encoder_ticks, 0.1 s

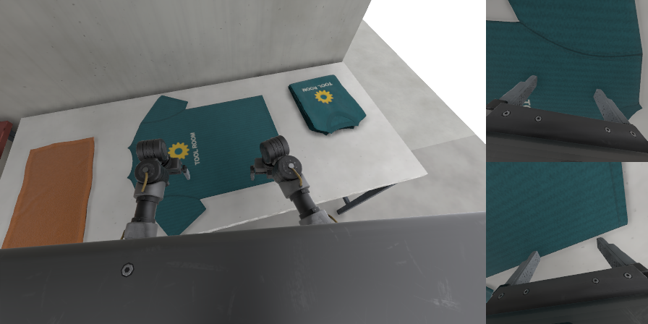R joints 7 -3 -19 92 -2 -100 21, 439 -128 846, 0 0 -100, 0 -100 0, 110. L joints 8 1 -4 92 8 -100 -4, 462 254 845, 0 0 -100, 0 100 0, 110. Torso joints 916. Base. Camera 115 -4 1593, 47 -4 -88, -7 -100 0
2129,2016,1836,3100,2021,908,2289,110,2138,2058,2004,3096,2141,910,1998,110,916,0,0,2048

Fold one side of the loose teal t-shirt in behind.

2129,2016,1837,3101,2021,908,2288,110,2138,2058,2002,3097,2141,910,2000,110,916,0,0,2101
